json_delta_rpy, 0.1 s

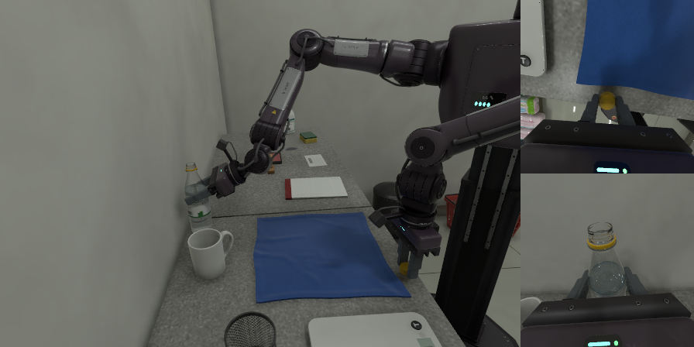R 626 -586 133, 69 -62 -37, -67 -74 -1, 59. L 419 -70 27, 0 0 -100, -64 -77 0, 30. Camera 988 81 519, -62 -66 -42, -70 71 -8

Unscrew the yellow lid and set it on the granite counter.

{"right": {"position": {"x": -0.1, "y": -0.7, "z": -4.0}, "grip": 0.48}, "left": {"position": {"x": -0.2, "y": -0.2, "z": -4.4}, "grip": 0.00}}
